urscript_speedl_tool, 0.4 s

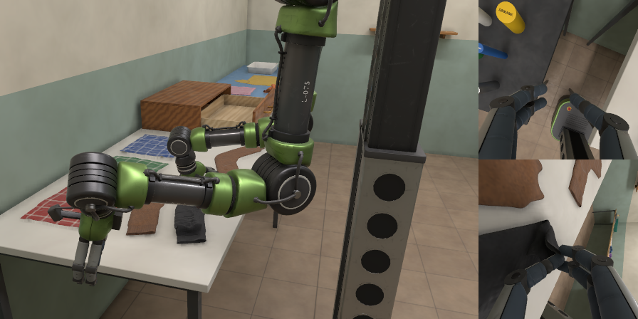R -65 592 1241, 58 59 56, 43 -81 41, 0, tips 0 0 139, 12 9 145, -12 2 143. L -271 492 645, -21 98 -1, -3 0 100, 34, tips 0 26 145, 12 -25 147, -12 -25 147. Base. Camera 642, 1 37 93, 100 -3 0

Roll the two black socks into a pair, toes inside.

speedl(in_tool([0.001, -0.020, -0.009, -0.10, 0.00, 0.00]), a=5) # right
rq_move(255) # right
set_thumb([0.000, 0.000, 0.000]) # right
set_index([0.000, 0.000, 0.000]) # right
set_middle([0.000, 0.000, 0.000]) # right
speedl(in_tool([0.000, -0.001, 0.000, 0.00, 0.00, 0.00]), a=5) # left
rq_move(186) # left
set_thumb([0.000, 0.000, 0.000]) # left
set_index([0.000, 0.000, 0.000]) # left
set_middle([0.000, 0.000, 0.000]) # left
set_base([0.000, 0.000, 0.000])
